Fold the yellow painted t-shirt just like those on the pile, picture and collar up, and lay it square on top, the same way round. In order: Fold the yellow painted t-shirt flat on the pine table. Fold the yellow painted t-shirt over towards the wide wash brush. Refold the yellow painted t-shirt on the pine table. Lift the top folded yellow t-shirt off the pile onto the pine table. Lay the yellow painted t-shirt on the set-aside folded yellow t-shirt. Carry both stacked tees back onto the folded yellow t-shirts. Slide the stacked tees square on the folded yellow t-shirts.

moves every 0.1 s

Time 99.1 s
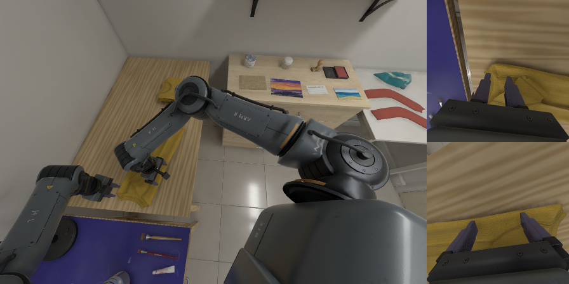C566 R430684290500600500470500405094e488575315 L381677270500600500529500596032e415573212 E444565

R500517500
R500516500
R500512500
R500508500
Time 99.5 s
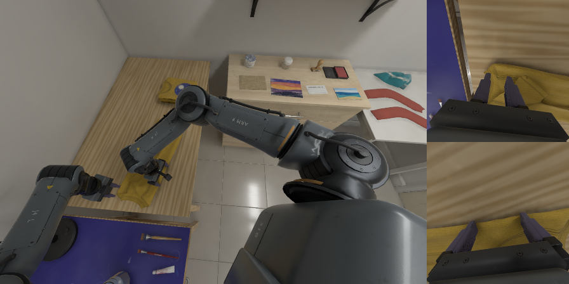C566 R430691290500600500470500405094e487580313 L381677270500600500529500596032e415573212 E444565

R499504500
R500503500
hold
hold
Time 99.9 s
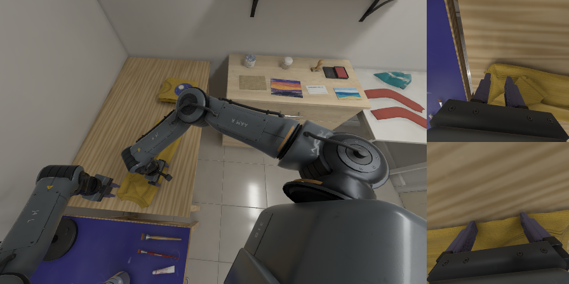C566 R430692290500600500470500405094e487581313 L381677270500600500529500596032e415573212 E444565

hold
R500494500
R500487499500500500490e500488503
R498480494500500500490
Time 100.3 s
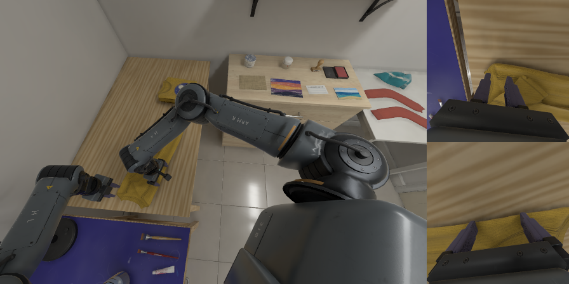C566 R430688290499600500470500405094e487578314 L381677270500600500529500596032e415573212 E444565

R495477487500500500490
R493484484
R493494482
R492498481
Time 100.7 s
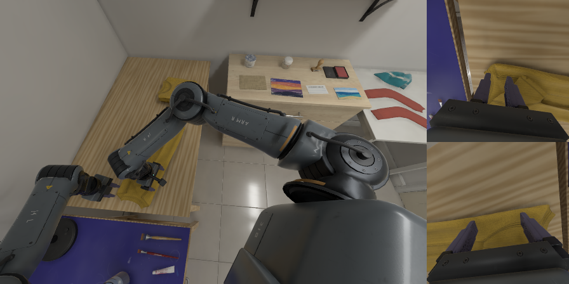C566 R427682284499600500469500405094e485575311 L381677270500600500529500596032e415573212 E444565

R491498478
R490498476500500500460
R489498475500500500460
R489498474500500500460e489500476
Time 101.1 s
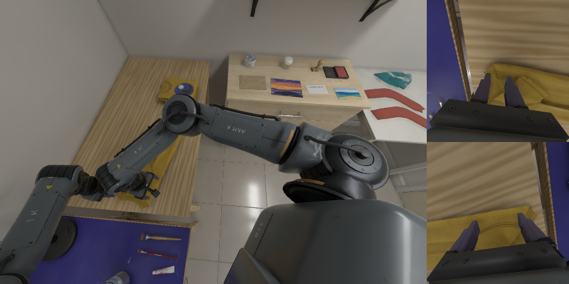C566 R422681272500600500469500405083e481576303 L381677270500600500529500596032e415573212 E444565

R490498474
R489498476500500500460
R490498478500500500471
R492498480
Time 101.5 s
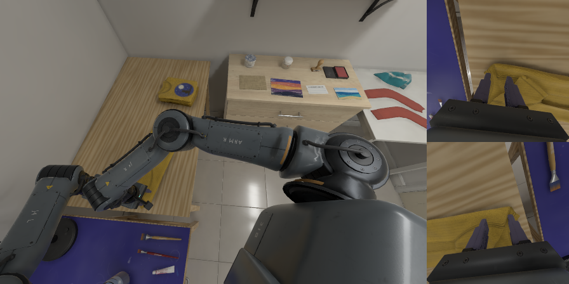C566 R417680262500600500469500405044e477577292 L381677270500600500529500596032e415573212 E444565

R493498483
R496499491
R499500497
hold
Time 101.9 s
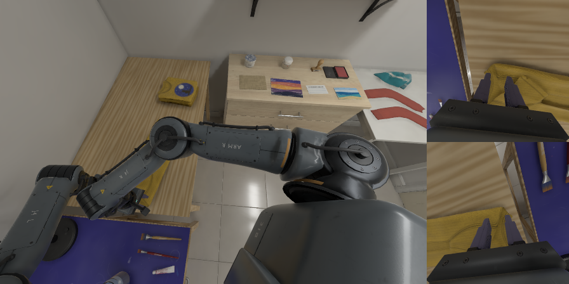C566 R416680258500600500469500405032e475578288 L381677270500600500529500596032e415573212 E444565

hold
hold
L500500500
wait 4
Le500508497
Le500514495
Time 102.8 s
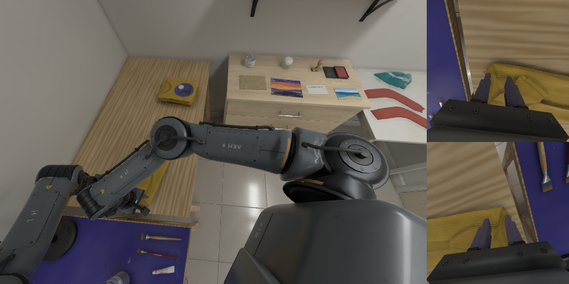C566 R416680258500600500470500405032e475578288 L381677270500600500529500596032e415575212 E444565

Le500515497
L500500500e502514498
Le502514499
Le502513499
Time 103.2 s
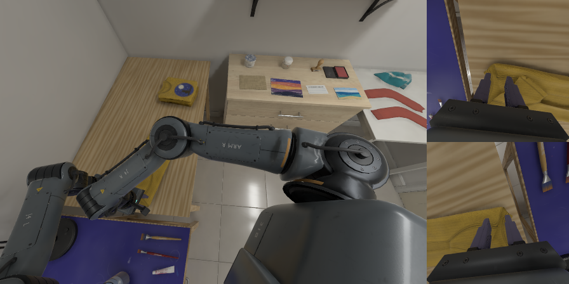C566 R416680258499600500470500405032e475578288 L381676270500600500528500596032e415581211 E444565

Le503513498
Le503512499
Le503510499
Le504512499
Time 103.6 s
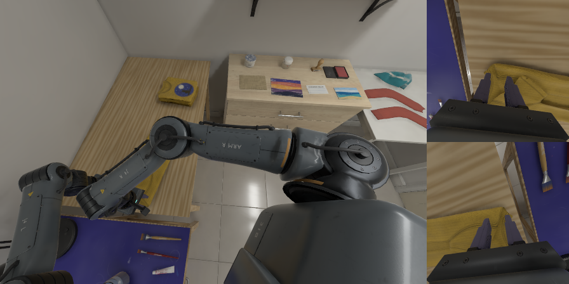C566 R416680258499600500470500405032e475578288 L381676270500600500529500596032e416586210 E444565

hold
Le504510500
hold
Le503510499
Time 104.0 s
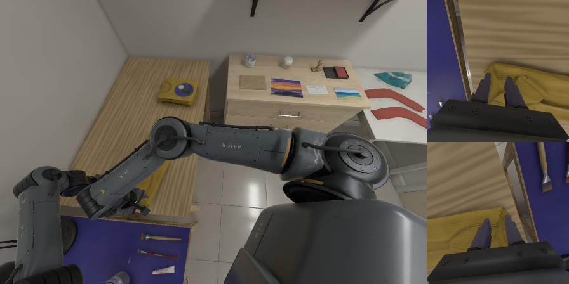C566 R416680258499600500470500405032e475578288 L381677270500600500528500596032e418590210 E444565

L500499501501501500500e502512498
R500500500500500500504 L500501499500500500504e503511498
R500503500 L499504500500500500500e504507502
R500507501 L500510501e504504503
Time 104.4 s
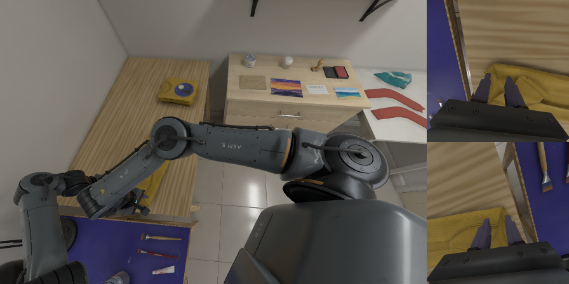C566 R416680258500600500470500405032e475578288 L381677270500600500529500596032e419594210 E444565

R501510502 L501514502
R501512502 L500515502
R501513502 L500516502
R501513502 L500517502
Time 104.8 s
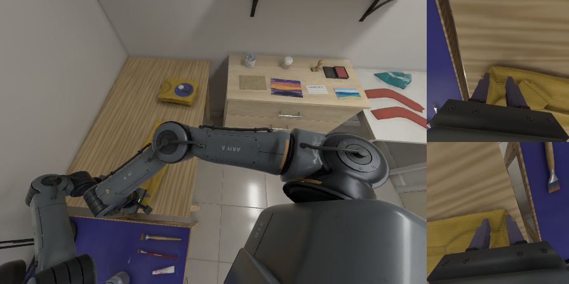C566 R416686259500600500470500405036e476581287 L381684271500600500529500596036e422595213 E444565

R500512501e502513498 L500516503500501500500
R500510501e502513498 L499513503
R501506501e502508500 L499508502e505500506
R500502501 Le499504496
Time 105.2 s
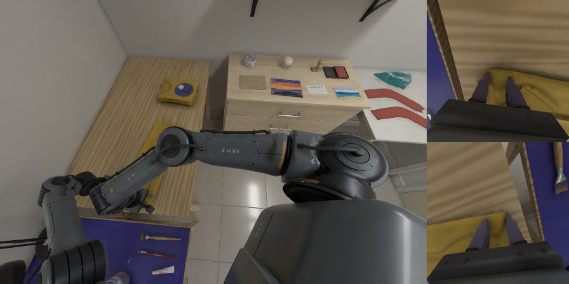C566 R416690260500600500470500405036e476586286 L382690272501600500530500595036e426595219 E444565

L499501498e499502498
hold
hold
hold
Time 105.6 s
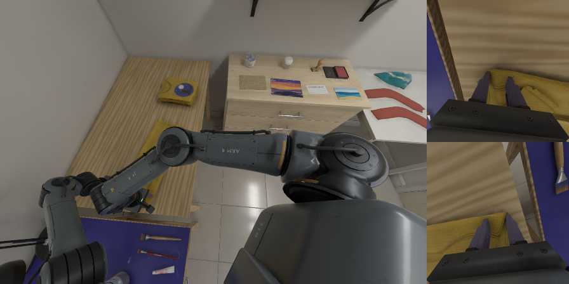C566 R416690260500600500470500405036e477586286 L381690271500600500530500595036e426595219 E444565

hold
L500501500
R500501500 L500502500
R500502500 L501503500
R500503500 L500503500
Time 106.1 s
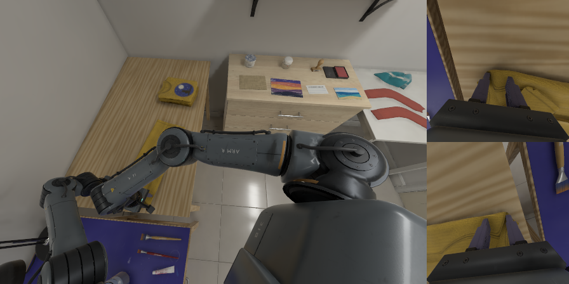C566 R416690260500600500470500405036e477586286 L382691271500600500530500595036e426595219 E444565

R500503500 L500503500
R500503500 L500503501
R500503500 L500504500
R501503500 L500503500
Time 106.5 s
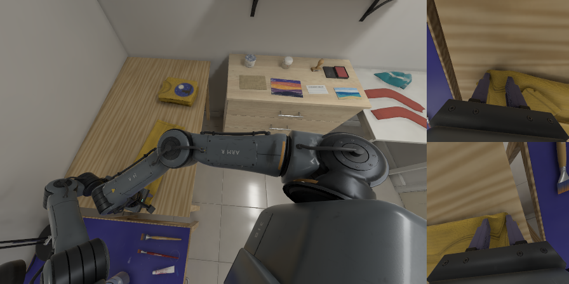C566 R416691260500600500470500405036e477587285 L381692272500600500530500595036e427595220 E444565

R501504500 L500503499
hold
L501503499
hold
hold
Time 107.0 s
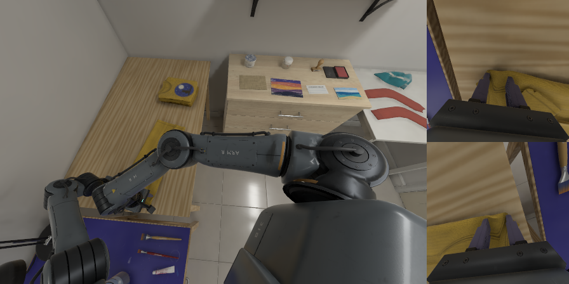C566 R416692260500600500470500405036e477588285 L381692272501600500530499595036e427595220 E444565

R501503500500499500493 L501503499500500500493
hold
R501503500499500500500
hold
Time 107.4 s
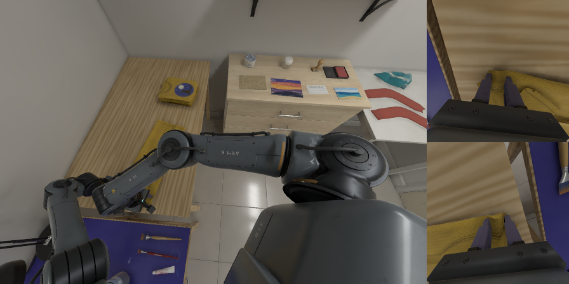C566 R416692260500600500470500405029e477588284 L381692272501600501530499595029e427595220 E444565

hold
hold
R501503499500500500494 L501503498499500501494
hold
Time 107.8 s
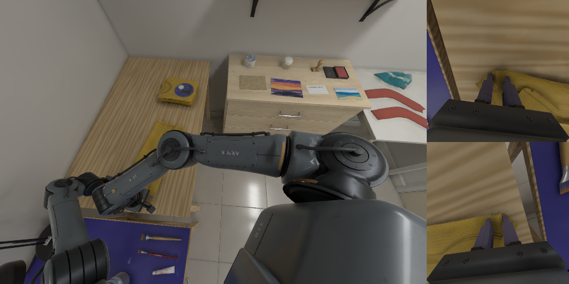C566 R416692260500600501470501405024e477588284 L381692272500600501530499595023e427595220 E444565

R501503498499500500500 L501504496
hold
R501503498499500500492 L501504497499499500492
hold
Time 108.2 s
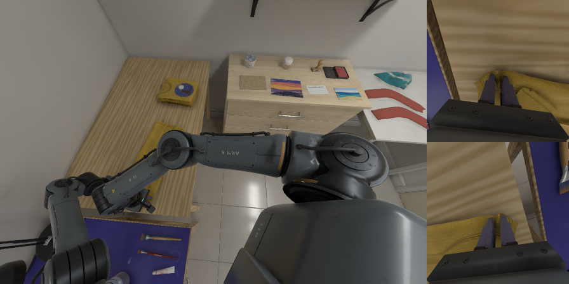C566 R416692260500600500470500405017e477588284 L381692272500600501530499595016e427595220 E444565

hold
R501504498 L501503496
R501504498499500500492 L501503496499500500492
L501504496
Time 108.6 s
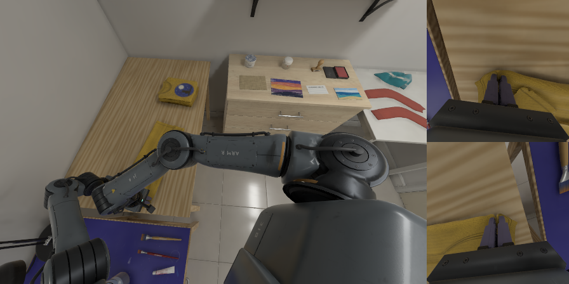C566 R416692260500600500470500405009e477588284 L381692272500600501530500595008e427595220 E444565

R502503498
hold
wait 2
R502504498500500500500
hold
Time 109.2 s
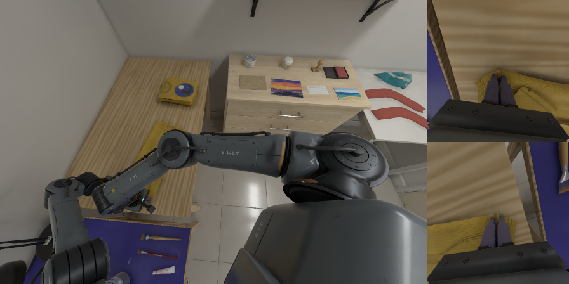C566 R416692260500600500470500405009e477588284 L381692272500600501530500595008e427595220 E444565

R502503498
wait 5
R502504498
hold
hold
R502503498
hold
hold
hold
R502504498 L502503496
hold
